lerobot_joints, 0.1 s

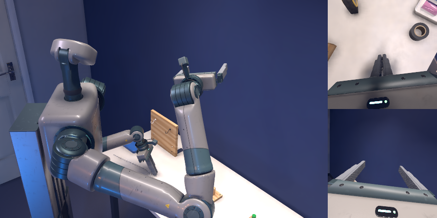R joints 76 25 -22 124 -102 69 10, 534 0 780, 38 92 -7, 91 -36 21, 128. L joints -24 13 15 130 -155 87 -18, 355 342 19, 36 -10 -93, -28 -96 0, 6. Torso joints 861. Camera 333 -1094 1237, 4 87 -49, 100 -4 1
{"right_j1.pos": 75.7, "right_j2.pos": 24.6, "right_j3.pos": -22.1, "right_j4.pos": 123.9, "right_j5.pos": -102.1, "right_j6.pos": 69.5, "right_j7.pos": 10.0, "right_grip.pos": 100, "left_j1.pos": -23.7, "left_j2.pos": 12.9, "left_j3.pos": 14.6, "left_j4.pos": 130.1, "left_j5.pos": -154.7, "left_j6.pos": 87.5, "left_j7.pos": -17.9, "left_grip.pos": 5, "t1.pos": 861.1}

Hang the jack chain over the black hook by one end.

{"right_j1.pos": 75.7, "right_j2.pos": 24.6, "right_j3.pos": -22.1, "right_j4.pos": 123.9, "right_j5.pos": -102.1, "right_j6.pos": 69.5, "right_j7.pos": 10.0, "right_grip.pos": 100, "left_j1.pos": -23.6, "left_j2.pos": 13.0, "left_j3.pos": 14.7, "left_j4.pos": 130.2, "left_j5.pos": -154.5, "left_j6.pos": 87.7, "left_j7.pos": -17.9, "left_grip.pos": 0, "t1.pos": 861.1}
